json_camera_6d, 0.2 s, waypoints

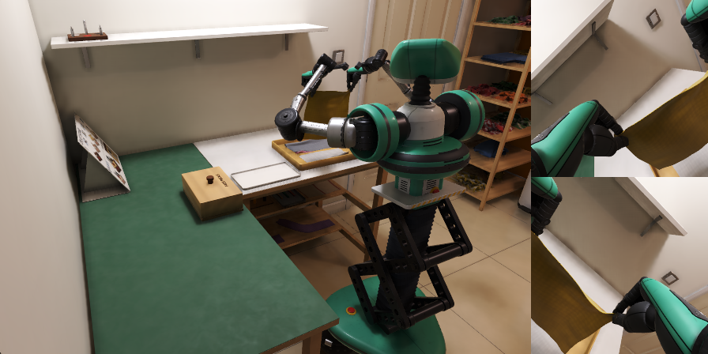R 408 -428 1785, -10 74 66, -52 -61 60, 0, tips 12 41 125, 17 50 125, 6 45 63, -10 43 56, -22 41 51. L 212 -387 1706, -11 75 65, 29 65 -70, 0, tips 16 -40 126, 16 -52 126, 6 -45 63, -10 -43 56, -22 -42 51. Base. Camera 815, 0 -88 -47
{"right": {"position": [0.408, -0.428, 1.785], "rotation": [-0.845, 0.285, -0.453, -0.525, -0.606, 0.598], "gripper": 0.000, "thumb": [0.012, 0.041, 0.125], "index": [0.017, 0.050, 0.125], "middle": [0.006, 0.045, 0.063], "ring": [-0.010, 0.043, 0.056], "little": [-0.022, 0.041, 0.051]}, "left": {"position": [0.212, -0.387, 1.706], "rotation": [0.950, -0.116, 0.288, 0.292, 0.651, -0.701], "gripper": 0.000, "thumb": [0.016, -0.040, 0.126], "index": [0.016, -0.052, 0.126], "middle": [0.006, -0.045, 0.063], "ring": [-0.010, -0.043, 0.056], "little": [-0.022, -0.042, 0.051]}, "base": [0.000, 0.000, 0.000]}

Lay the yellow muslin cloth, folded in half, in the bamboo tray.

{"right": {"position": [0.408, -0.428, 1.786], "rotation": [-0.846, 0.288, -0.450, -0.524, -0.611, 0.594], "gripper": 0.001, "thumb": [0.017, 0.062, 0.117], "index": [0.020, 0.032, 0.118], "middle": [0.006, 0.045, 0.063], "ring": [-0.010, 0.043, 0.056], "little": [-0.021, 0.041, 0.051]}, "left": {"position": [0.212, -0.387, 1.706], "rotation": [0.948, -0.121, 0.295, 0.300, 0.651, -0.697], "gripper": 0.000, "thumb": [0.017, -0.062, 0.117], "index": [0.020, -0.032, 0.117], "middle": [0.006, -0.045, 0.063], "ring": [-0.010, -0.042, 0.056], "little": [-0.021, -0.041, 0.051]}, "base": [0.000, 0.000, 0.000]}
